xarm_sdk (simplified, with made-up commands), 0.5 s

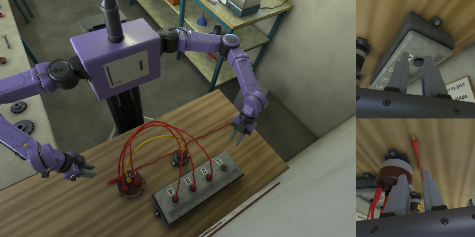R 410 -317 164, 17 41 -90, -98 6 -16, 24. L 604 291 167, 23 -36 -90, 92 38 9, 24. Base. Camera 775 -194 988, -42 33 -85, 53 85 7
right.set_servo_cartesian([410.3, -317.3, 164.2, -169.8, 24.6, -89.4])
right.set_gripper_position(218)
left.set_servo_cartesian([604.1, 291.3, 167.5, 174.5, 24.9, 110.1])
left.set_gripper_position(217)
base.move(0.0, 0.0, 0.0)

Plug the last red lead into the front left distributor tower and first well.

right.set_servo_cartesian([401.6, -295.2, 148.0, -167.3, 3.6, -78.4])
left.set_servo_cartesian([568.2, 347.4, 161.5, 173.1, 3.8, 103.5])
